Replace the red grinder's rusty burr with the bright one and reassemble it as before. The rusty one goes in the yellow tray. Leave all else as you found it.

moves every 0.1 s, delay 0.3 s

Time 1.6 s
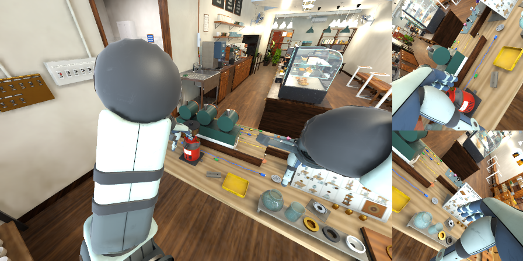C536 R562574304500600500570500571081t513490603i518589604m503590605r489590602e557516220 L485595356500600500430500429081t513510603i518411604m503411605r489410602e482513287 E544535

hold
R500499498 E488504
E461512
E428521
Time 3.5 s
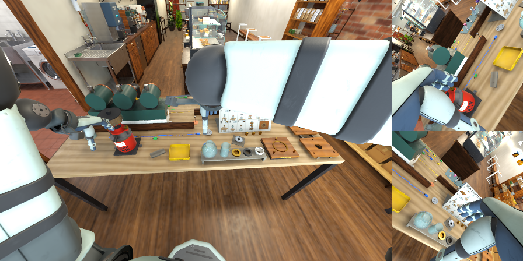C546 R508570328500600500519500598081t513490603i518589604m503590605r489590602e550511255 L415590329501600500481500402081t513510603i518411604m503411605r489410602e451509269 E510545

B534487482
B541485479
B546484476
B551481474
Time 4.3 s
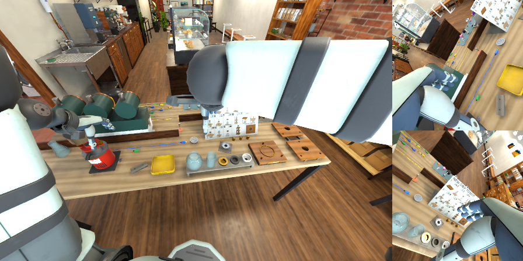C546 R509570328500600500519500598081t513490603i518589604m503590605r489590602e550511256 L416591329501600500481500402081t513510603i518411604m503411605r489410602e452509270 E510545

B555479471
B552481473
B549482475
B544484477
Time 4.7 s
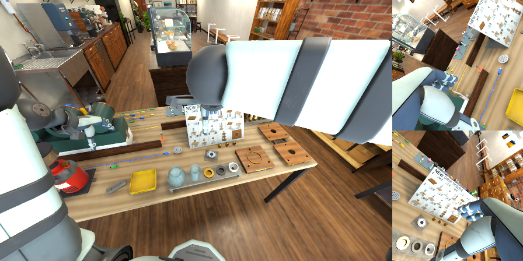C546 R509570328500600500519500598081t513490603i518589604m503590605r489590602e550511255 L416591329501600500481500402081t513510603i518411604m503411605r489410602e452509269 E510545

B537487480
B530489484
B524492488
B515495492
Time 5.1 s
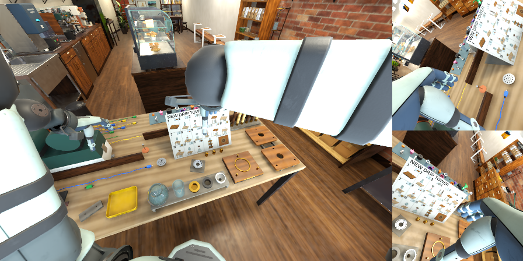C546 R508570328500600500519500598081t513490603i518589604m503590605r489590602e550511254 L415590328501600500481500402081t513510603i518411604m503411605r489410602e451509268 E510545

B506498496
hold
hold
hold
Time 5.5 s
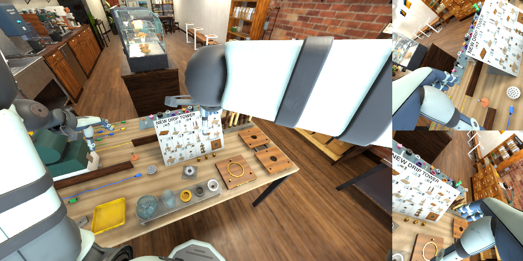C546 R508570327499600500519500598081t513490603i518589604m503590605r489590602e549511254 L415590328500600500481500402081t513510603i518411604m503411605r489410602e450508268 E510545

hold
hold
hold
hold
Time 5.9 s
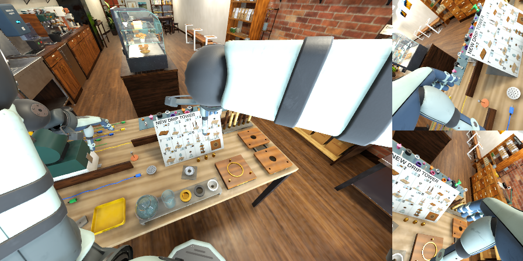C546 R508570328500600500519500598081t513490603i518589604m503590605r489590602e550511256 L415590329501600500481500402081t513510603i518411604m503411605r489410602e452509270 E510545

hold
R505501496 L504503498
R511505497 L509509501e508506511
R522512497 L518517505e513509517
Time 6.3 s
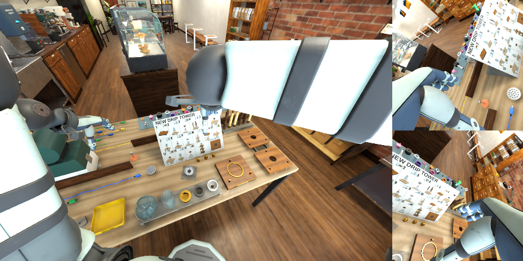C546 R508570328500600500519500598081t513490603i518589604m503590605r489590602e550511255 L415591329500600500481500402081t513510603i518411604m503411605r489410602e451509269 E510545

R531517497 L525525507
R540522495 L532533508
R544525492 L535537509
R546526491 L536539509
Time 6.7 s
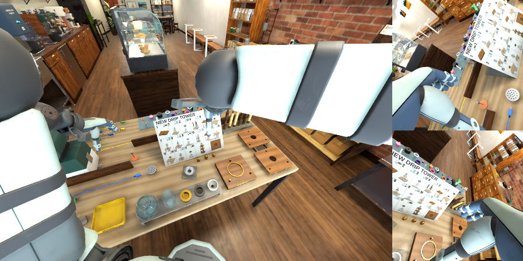C546 R513573328500600500519500598081t513490603i518589604m503590605r489590602e555511256 L419594330501600500481500402081t513510603i518411604m503411605r489410602e455511273 E510545

R547526491 L536540509
R546526492 L536541509e516519519
R546527493 L536541510e507514515
R546527493 L536540510e500512514
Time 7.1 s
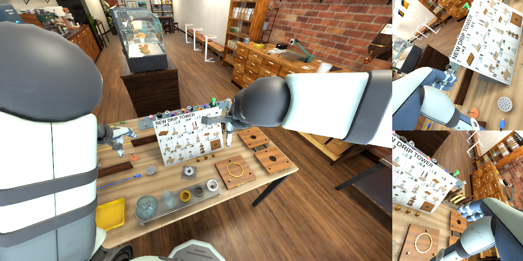C546 R529583325499600500519500598081t513490603i518589604m503590605r489590602e569513254 L432610334501600500481500402081t513510603i518411604m503410605r489410602e462517281 E510545

R545526492 L535540510e498513516
R546526492501500499500 L535540510501500501500e503519518
R546526492 L536540510e507523520
R546527493 L536540510e508527521
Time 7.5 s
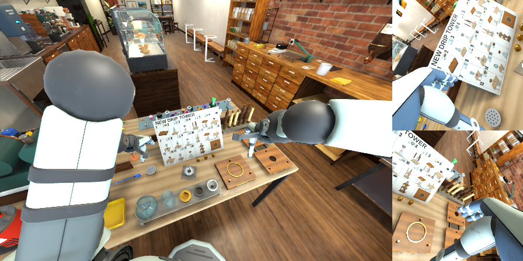C546 R548595322499600500519500598081t513490603i518589604m503590605r489590602e586519252 L447627338501600499481500402081t513510603i518411604m503410605r489410602e466523288 E510545

R545526493 L536540510e507530521
R540523493 L535540510e507532520
R533519494 L535540510e509535519
R522513496 L534540510e506538519
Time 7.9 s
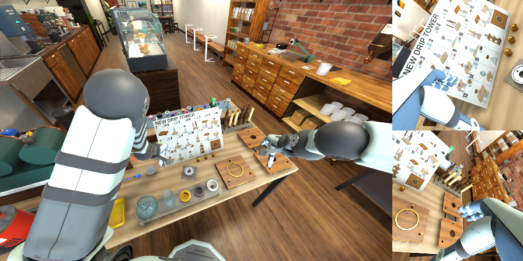C546 R567606319500600500519500598081t513490603i518589604m503590605r489590602e601529246 L462644342500600500481500402081t513510603i518411604m503410605r489410602e467532296 E510545

R513508497 L533540510e508539516
L530537509e504538514
R500500499 L525530507e504533510
L517520505e504524506
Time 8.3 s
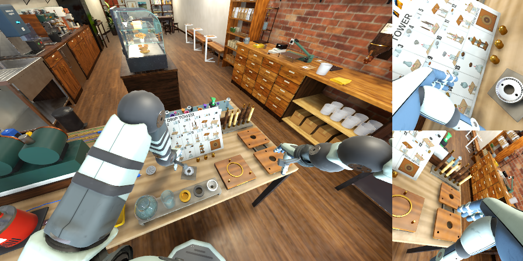C546 R581615316500600500519500598081t513490603i518589604m503590605r489590602e611539240 L477661347500600500481500402081t513510603i518411604m503410605r489410602e470545303 E510545

L511512502
L505506500
hold
hold
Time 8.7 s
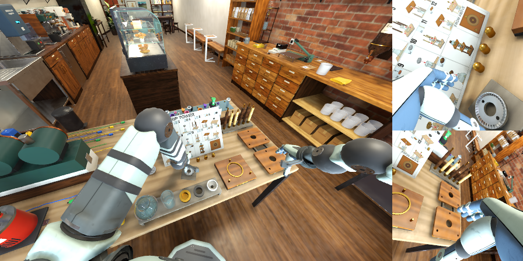C546 R583616316500600500519500598081t513490603i518589604m503590605r489590602e612540238 L488674350500600500481500402081t513510603i518411604m503411605r489410602e472558307 E510545

hold
hold
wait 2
R498498498 L498498499
hold
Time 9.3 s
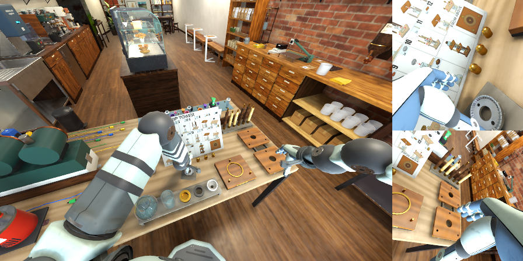C546 R583616316500600500519500598081t513490603i518589604m503590605r489590602e612540239 L490675350500600500481500402081t513510603i518411604m503411605r489410602e473561308 E510545

L498499499
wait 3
Li501500500r500507501
Lm501500500r500532497
Li502500500m502500500r501553476
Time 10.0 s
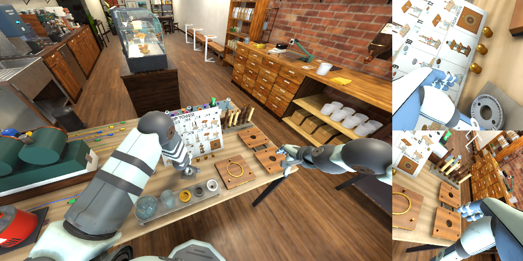C546 R583616316500600500519500598081t513490603i518589604m503590605r489590602e612540239 L489675350500600500481500402081t513510603i518411604m503411605r489410602e473560308 E510545

Lr502546460
Lr501523459
hold
hold
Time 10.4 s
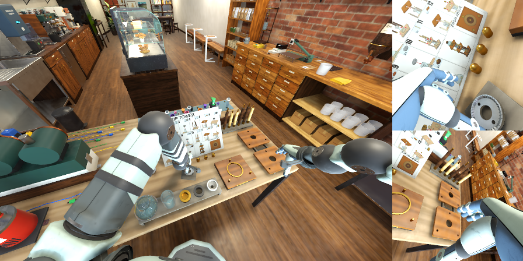C546 R583616316500600500519500598081t513490603i518589604m503590605r489590602e612540239 L489675350500600500481500402081t513510603i519411604m505411605r491454590e473560308 E510545

Lr501500496
L499501497t500497501i500506501m500503500
L499504492t500495501i500508501m500505500r500500499
L499511488m500505500
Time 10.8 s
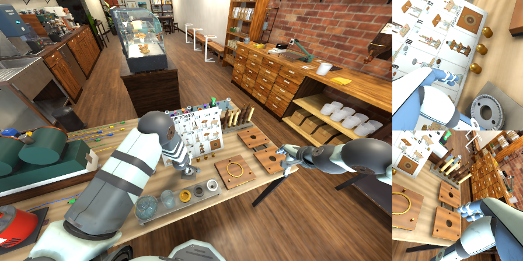C546 R583616316500600500519500598081t513490603i518589604m503590605r489590602e612540239 L489675350500600500481500402081t513511603i520411604m505411605r491466557e473560308 E510545

L499519486t500496501m500505500
L499522488t500495501i500502500m500502500e495522506
L499519493t500481502i500509501m500509500r500500498e490520507
L497512498t500498500i500499500m500502500r501500500e491513505
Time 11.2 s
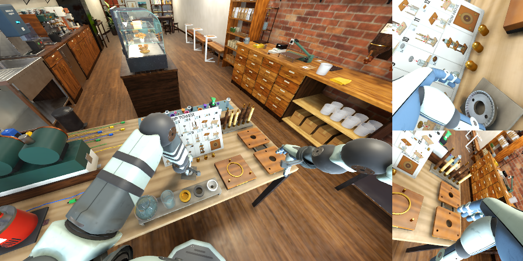C546 R583616316500600500519500598081t513490603i518589604m503590605r489590602e612540239 L489678347500600500481500402076t513506604i520419605m505415605r491466556e473562308 E510545

R498498499 L498505499t500492500i500504500m500506500r500500499
Lt500507498i500495499m500498500r500500501
Lm500498500
hold
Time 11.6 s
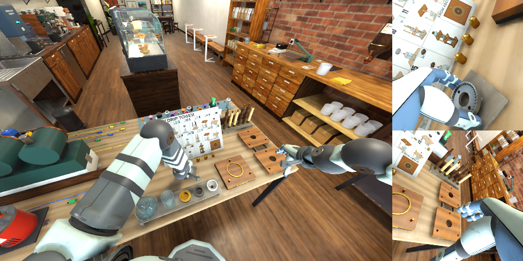C546 R583616316500600500519500598081t513490603i518589604m503590605r489590602e612540239 L489685345500600500481500402062t513496606i520422606m505421605r492466555e471569310 E510545

Lt500498500i500505500m500505500
Lt500493500i500509500m500509500
Lt500490500i500512500m500512500
Lt500489500i500507500m500510500
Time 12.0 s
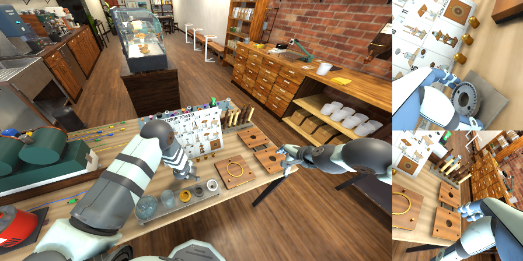C546 R583615316500600500519500598081t513490603i518589604m503590605r489590602e612540239 L489685345500600500481500402069t513501604i520419605m505420605r492466555e471569310 E510545

Lt500499500i500501500m500501500
Lt500493500i500502500m500502499r500500499
Lt500486500i499506500m500505499r500500497
Lt501481499i499509500m500508499
Lm500508499
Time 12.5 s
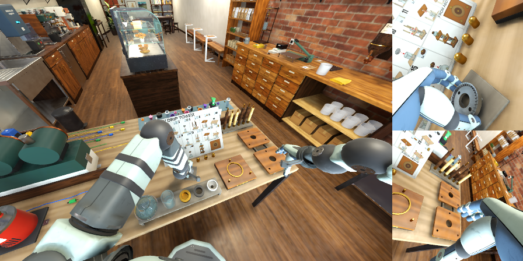C546 R583615316500600500519500598081t513490603i518589604m503590605r489590602e612540239 L489685345500600500481500402054t513495604i520428605m505429605r492466555e471569310 E510545

Lt501482498i499510499m500509498r500500498
Lr500500498
Lr500500498
hold
L499498500r500500498
L499494500
L499489499
L499485499m500508499r500499498
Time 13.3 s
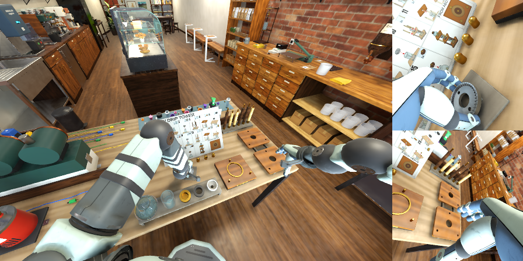C546 R583615316500600500519500598081t513490603i518589604m503590605r489590602e612540239 L489685345500600500481500402052t513494605i520429605m505429605r492466551e471569310 E510545

L497479499
L492469499
L486460498
L479454497r500499499
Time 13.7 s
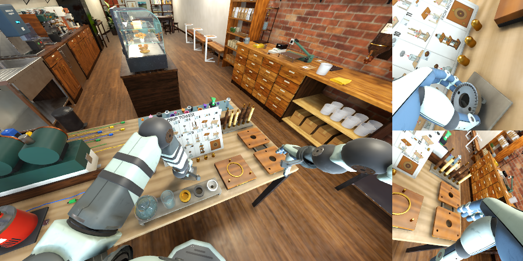C546 R583615316500600500519500598081t513490603i518589604m503590605r489590602e612540238 L489682345500600500481500402052t513494605i520429605m505429605r492466549e471566309 E510545

L475451496
L474450496
L474450496
L474450496
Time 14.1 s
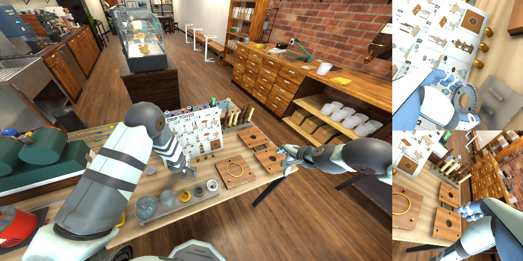C546 R583615316500600500519500598081t513490603i518589604m503590605r489590602e612540238 L484667344500600500481500402052t513493605i520429605m505429605r492465547e466551307 E510545

L473450496
L474451497
L474451497
L474450496
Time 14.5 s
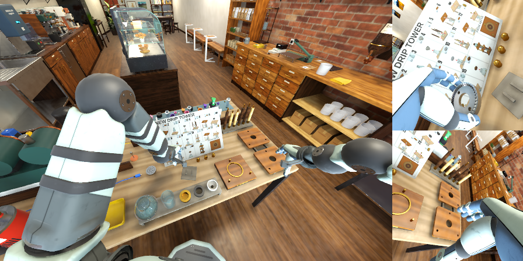C546 R583615316500600500519500598081t513490603i518589604m503590605r489590602e612540239 L474646343500600501481501402052t513493605i520429605m505429605r492464547e456532299 E510545

L474450496
L474450496
L475453497
L478459497
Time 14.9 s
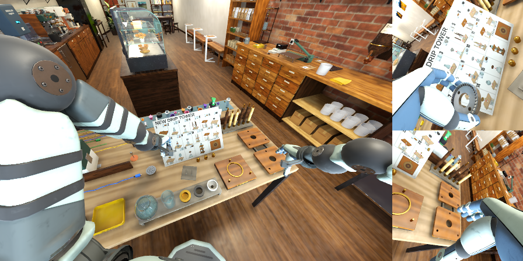C546 R583615316500600500519500598081t513490603i518589604m503590605r489590602e612540239 L463626343500600501481501402052t513493605i520429605m505429605r492464547e444517284 E510545

L483468498
L489478498
L494488499
L498495499
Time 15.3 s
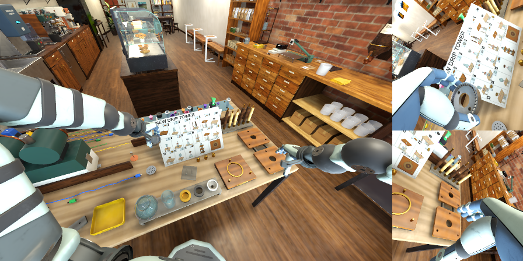C546 R583615316500600500519500598081t513490603i518589604m503590605r489590602e612540239 L453607342500600501481501402052t513493605i520429605m505429605r492464547e436509268 E510545

hold
L499499499
hold
hold
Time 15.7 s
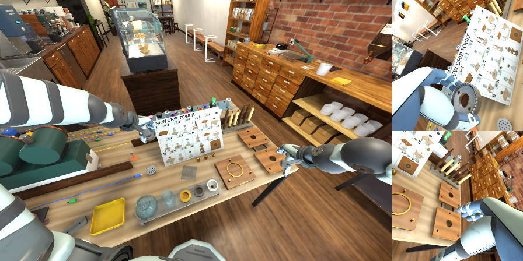C546 R583615316500600500519500598081t513490603i518589604m503590605r489590602e612540239 L450601342500600501481500402052t513493605i520429605m505429605r492464547e434507263 E510545

hold
hold
hold
L500500499
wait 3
B498503504
B493513516
L498499498500500499500 B486527533
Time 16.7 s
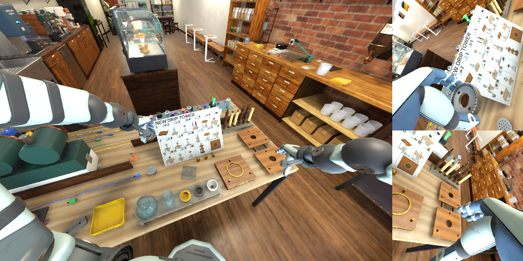C546 R583615316500600500519500598081t513490603i518589604m503590605r489590602e612540239 L450601342499600501481500402052t513493605i520429605m505429605r492464547e434507263 E510545

B478539548
B473547558
B470551563
L499498498500500500500 B471550563
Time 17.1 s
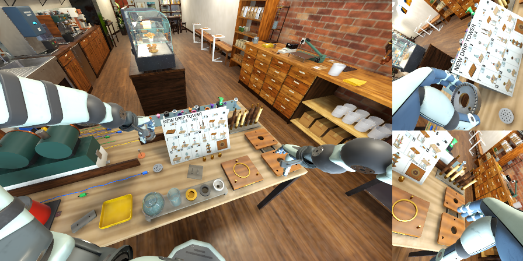C546 R581616316499600500519500598081t513490603i518589604m503590605r489590602e611540237 L449600341499600500481500402052t513493605i520429605m505429605r492464547e433507264 E510545

L505498498 B474544556
B480534543
B487522528
hold
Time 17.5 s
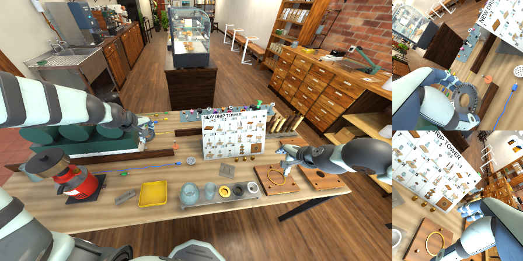C546 R584615316501600500519500598081t513490603i518589604m503590605r489590602e618540237 L451601341501600500481500402052t513493605i520429605m505429605r492464547e440507265 E510545

hold
L505499501
hold
hold
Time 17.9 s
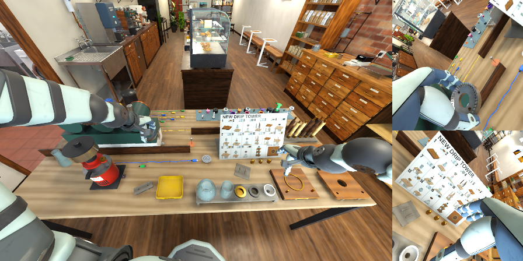C546 R584615316501600500519500598081t513490603i518589604m503590605r489590602e615540240 L452601342501600500481500402052t513493605i520429605m505429605r492464547e437508265 E510545

hold
hold
hold
hold
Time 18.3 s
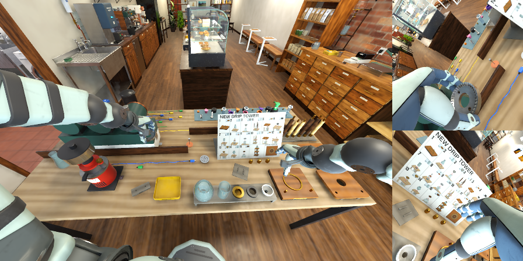C546 R583615316500600500519500598081t513490603i518589604m503590605r489590602e612540239 L450601341500600500481500402052t513493605i520429605m505429605r492464547e433507263 E510545

hold
hold
B500503501
B500511503
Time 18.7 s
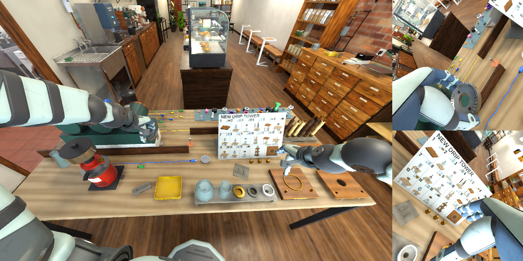C546 R583615316500600500519500598081t513490603i518589604m503590605r489590602e612540239 L450601342500600500481500402052t513493605i520429605m505429605r492464547e434507264 E510545

B500521506
B500531508
B500540511
B500548513
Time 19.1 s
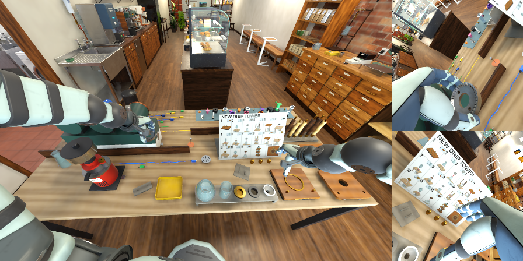C546 R582616316500600500519500598081t513490603i518589604m503590605r489590602e612540239 L450601342499600500481500402052t513493605i520429605m505429605r492464547e433507264 E510545

B499555515
B499560516
B499564518
B499566519
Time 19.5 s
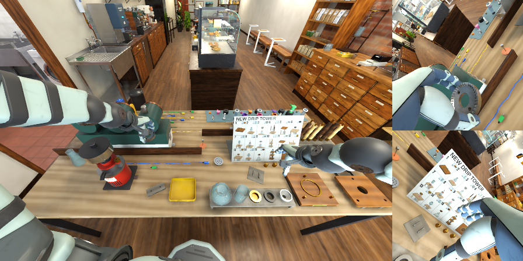C546 R582615316500600500519500598081t513490603i518589604m503590605r489590602e614539238 L450601342500600500481500402052t513493605i520429605m505429605r492464547e436508263 E510545

B499568519
B499567518
B499565517
B499562517
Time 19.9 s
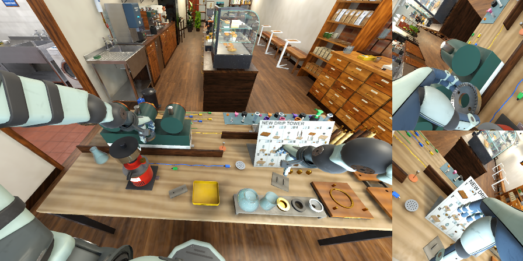C546 R583615316500600500519500598081t513490603i518589604m503590605r489590602e615540238 L450601342500600500481500402052t513493605i520429605m505429605r492464547e437507263 E510545

B500556516
B500549514
B500541511
B500534509
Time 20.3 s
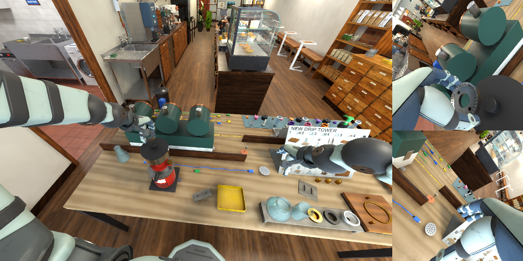C546 R583615316500600500519500598081t513490603i518589604m503590605r489590602e616540237 L451601341500600500481500402052t513493605i520429605m505429605r492464547e438507263 E510545

B500524507
B500514504
hold
hold
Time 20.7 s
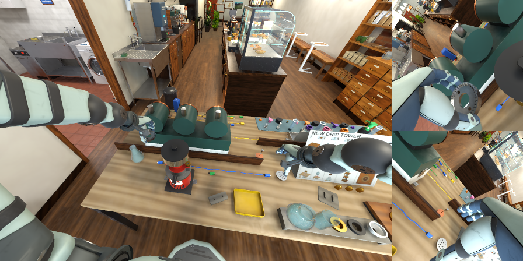C546 R583615316500600500519500598081t513490603i518589604m503590605r489590602e615540238 L451601341500600500481500402052t513493605i520429605m505429605r492464547e437507263 E510545

hold
hold
hold
hold
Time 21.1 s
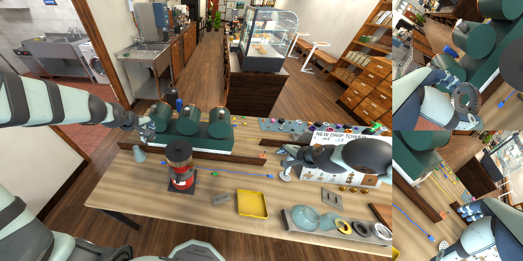C546 R583615316500600500519500598081t513490603i518589604m503590605r489590602e613540239 L451601342500600500481500402052t513493605i520429605m505429605r492464547e434507263 E510545

L496504499
L497510499
L495521498500499500500
L492531499
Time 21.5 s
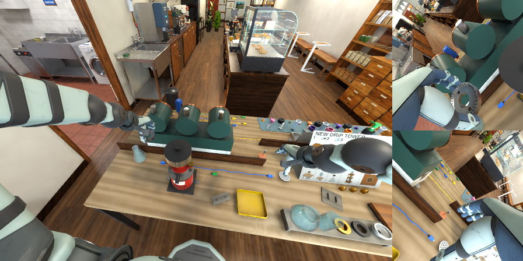C546 R583615316500600500519500598081t513490603i518589604m503590605r489590602e613540239 L450601342500600500481500402052t513493605i520429605m505429605r492464547e434507263 E510545

L489542499500499500500
L487548500500499500500
L486551499500498500500
L486551499
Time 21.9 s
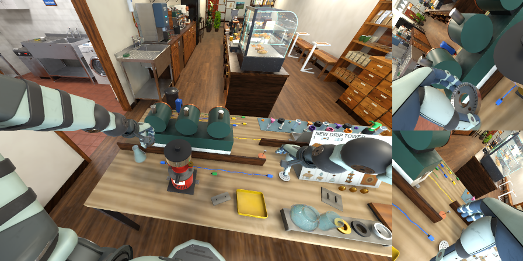C546 R583615316500600500519500598081t513490603i518589604m503590605r489590602e612540239 L448611342500600500482500402052t513493605i520429605m505429605r492464547e432510270 E510545

L487551498500498500500
L487551499
L487551499501499500500
L486551499501499500500
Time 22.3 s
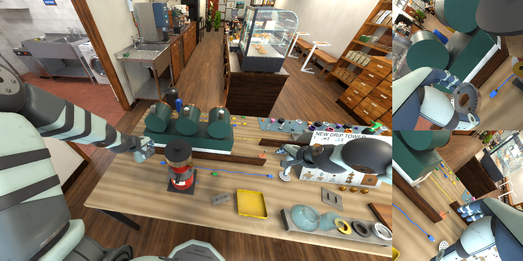C546 R583615316500600500519500598081t513490603i518589604m503590605r489590602e612540239 L443633342500600500484500401052t513493605i520429605m505429605r492464547e428520285 E510545

L486551499500498500500
L487551499500498500500
L487550499
L488549499500499500500
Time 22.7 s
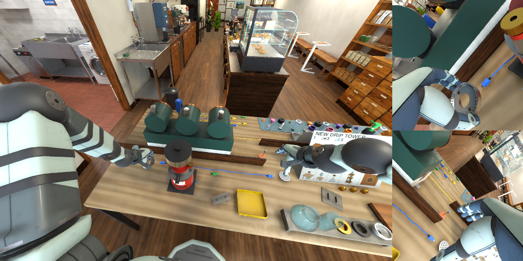C546 R583615316500600500519500598081t513490603i518589604m503590605r489590602e612540239 L437655342500600500486500401052t513493605i520429605m505429605r492464547e422537298 E510545

L490544499
L493537498500499500500
L496525499
L499515499
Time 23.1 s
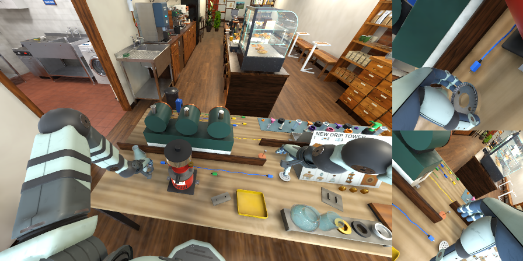C546 R583615316500600500519500598081t513490603i518589604m503590605r489590602e613540239 L432676342500600499489499401052t513493605i520429605m505429605r492464547e419557307 E510545

L500506499
hold
L500499499
hold
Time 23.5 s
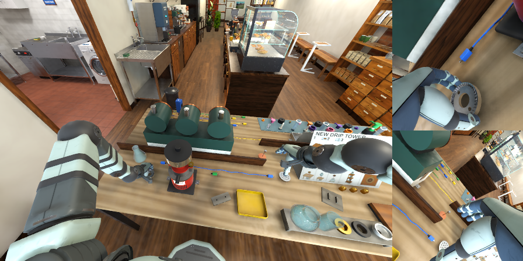C546 R583615316500600500519500598081t513490603i518589604m503590605r489590602e613540238 L431686342500600499489499401052t513493605i520429605m505429605r492464547e419569309 E510545

hold
hold
hold
L501498499
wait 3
L500500500
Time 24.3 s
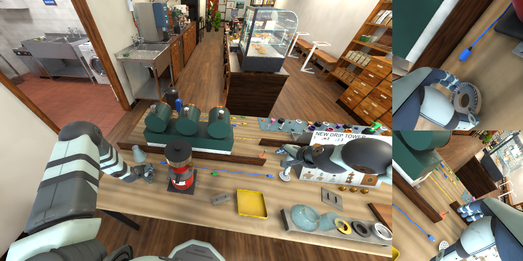C546 R583615316500600500519500598081t513490603i518589604m503590605r489590602e612540239 L431686342500600500489500401052t513493605i520429605m505429605r492464547e419569309 E510545

L500502500
L500503499
L500504498
L500504499
L500504499
L500503499
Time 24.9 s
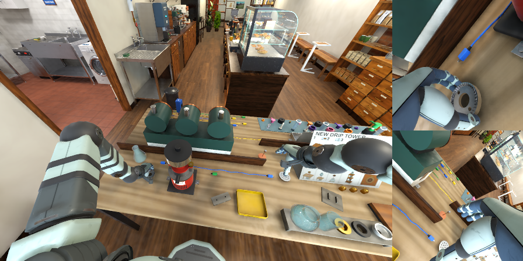C546 R583615316500600500519500598081t513490603i518589604m503590605r489590602e612540239 L431687342500600499489500401052t513493605i520429605m505429605r492464547e419570309 E510545

L500499499
hold
hold
hold
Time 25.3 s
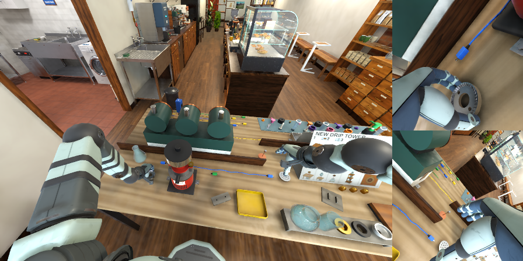C546 R583615316500600500519500598081t513490603i518589604m503590605r489590602e612540239 L431689343500600500489500401052t513494605i520429605m505430605r492464547e420572310 E510545

hold
hold
hold
hold
Ri501500500r500491501
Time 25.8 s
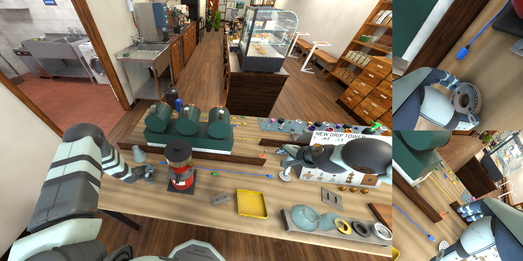C546 R583615316500600500519500598081t513490603i518589604m503590605r489590602e612540239 L431688342500600500489500401052t513494605i520429605m505429605r492464547e420572310 E510545

Rm501500500r500464495
Ri502500500m502500500r502446473
Rr502457456
Rr502480460
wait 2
